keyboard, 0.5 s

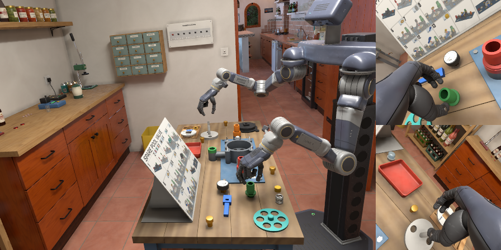R 69 495 1536, 1 100 0, -98 0 -20, 40, tips 15 19 124, 24 74 126, 6 74 125, -10 41 66, -22 39 60. L 188 588 931, 0 100 1, 100 0 6, 40, tips 15 -20 124, 24 -74 126, 6 -74 126, -10 -40 66, -21 -39 60. Base. Camera 659, -3 34 94, 100 10 0

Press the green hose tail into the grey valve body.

R> x1 L> a1 f16 s1
